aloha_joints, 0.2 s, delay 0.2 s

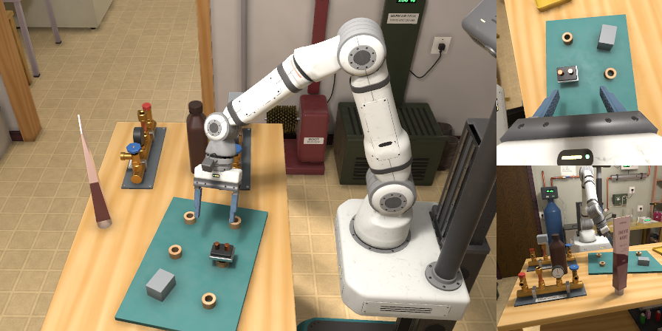R joints 2 13 120 37 50 -109, 501 86 123, 7 46 -88, 99 -14 0, 78. Torso joints 551. Base. Camera 371 989 1035, 4 -77 -64, -100 -6 0
[0.041, 0.234, 2.087, 0.651, 0.880, -1.911, 0.71, 0.551, 0.000, 0.000, 0.000]

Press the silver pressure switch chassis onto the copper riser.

[-0.025, 0.201, 2.171, 0.689, 0.817, -1.914, 0.71, 0.551, 0.000, 0.000, 0.000]
